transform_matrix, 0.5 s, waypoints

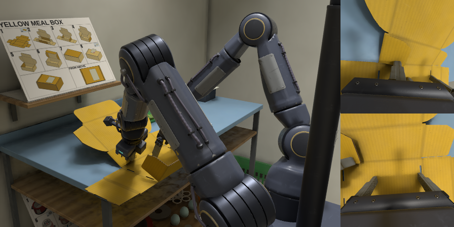R 512 -168 838, 38 1 -92, 2 -100 0, 109. L 562 -50 851, 42 -40 -81, 0 -90 44, 0. Base. Camera -161 714 1346, 56 -77 -31, -81 -59 1
right matrix: 0.924 0.024 0.381 0.512 0.022 -1.000 0.009 -0.168 0.381 0.001 -0.925 0.838; gripper: 0.109
left matrix: 0.905 -0.001 0.425 0.562 0.184 -0.900 -0.395 -0.050 0.383 0.436 -0.814 0.851; gripper: 0.000
base: 0.000 0.000 0.000

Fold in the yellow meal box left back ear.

right matrix: 0.927 0.021 0.375 0.512 0.021 -1.000 0.005 -0.167 0.375 0.003 -0.927 0.828; gripper: 0.110
left matrix: 0.964 0.000 0.268 0.553 0.165 -0.789 -0.592 -0.004 0.211 0.615 -0.760 0.879
